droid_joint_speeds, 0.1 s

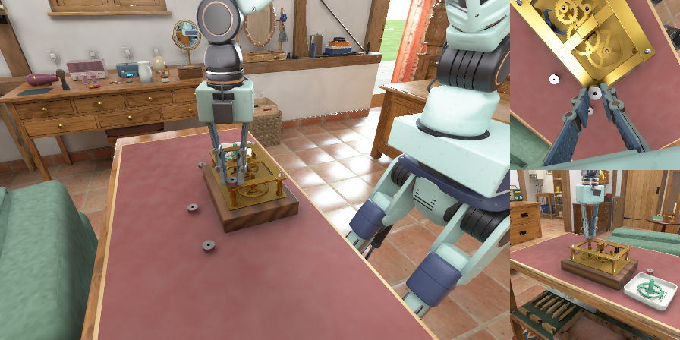R joints -14 38 -29 93 21 55 91, 559 -59 137, 0 1 -100, -92 39 1, 22. Torso joints 374. Base. Camera 673 398 428, -29 -81 -52, -94 35 -1

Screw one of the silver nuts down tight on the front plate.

[-0.07, 0.03, -0.13, 0.00, 0.11, 0.04, 0.58, 0.76, 0.000, 0.000, 0.000, 0.00]
